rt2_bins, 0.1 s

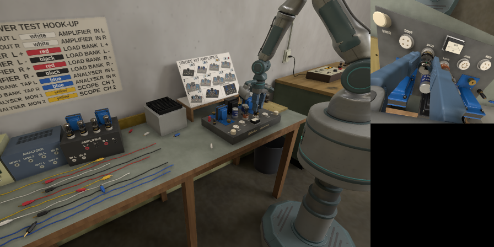R 444 -13 101, 1 0 -100, 25 97 0, 26. Base. Camera 31 987 589, 62 -61 -49, -73 -69 -7

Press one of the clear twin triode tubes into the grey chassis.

0 128 128 126 128 128 128 254 128 128 128
